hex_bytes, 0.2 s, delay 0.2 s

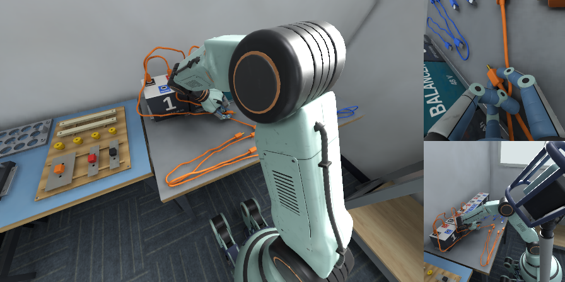R 74 427 475, 68 71 19, -68 71 -19, 21, tips 0 28 102, 14 4 149, -13 2 148. Base. Camera 448, 0 81 59, 100 0 0

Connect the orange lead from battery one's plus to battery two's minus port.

8007C67C5800800800F39800800800800800800800800800800800800
